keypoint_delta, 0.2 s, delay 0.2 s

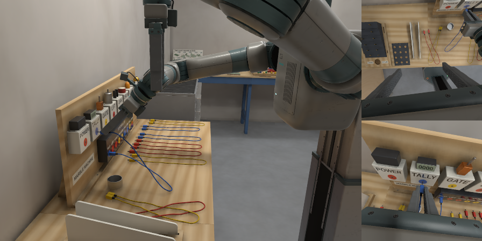R -260 360 971, -70 71 6, 8 -1 100, 12. L -53 127 695, 0 100 0, -2 0 100, 128. Base. Camera 583, 0 31 95, 100 -1 0

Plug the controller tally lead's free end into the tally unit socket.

R478500503500499512498499488 L501499500 B499500500
